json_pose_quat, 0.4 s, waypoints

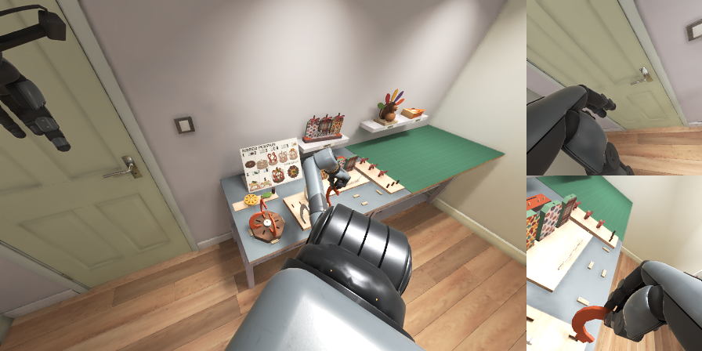R 178 -769 220, -1 0 -100, -63 -78 1, 0, tips 17 39 123, 24 55 124, 6 54 124, -13 41 58. L 588 -79 661, 0 0 -100, -100 0 0, 96, tips 17 13 122, 29 -106 123, 6 -107 125, -18 -107 121. Camera 99 -68 814, 45 -62 -65, -81 -59 0
{"right": {"position": [0.178, -0.769, 0.220], "rotation": [0.003, 0.942, -0.334, -0.004], "gripper": 0.000, "thumb": [0.017, 0.039, 0.123], "index": [0.024, 0.055, 0.124], "middle": [0.006, 0.054, 0.124], "ring": [-0.013, 0.041, 0.058]}, "left": {"position": [0.588, -0.079, 0.661], "rotation": [0.000, -0.707, 0.707, 0.000], "gripper": 0.096, "thumb": [0.017, 0.013, 0.122], "index": [0.029, -0.106, 0.123], "middle": [0.006, -0.107, 0.125], "ring": [-0.018, -0.107, 0.121]}}

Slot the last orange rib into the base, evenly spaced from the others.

{"right": {"position": [0.202, -0.742, 0.298], "rotation": [0.007, 0.846, -0.533, -0.009], "thumb": [0.023, 0.074, 0.103], "index": [0.022, 0.035, 0.115], "middle": [0.006, 0.035, 0.113], "ring": [-0.013, 0.042, 0.056]}}
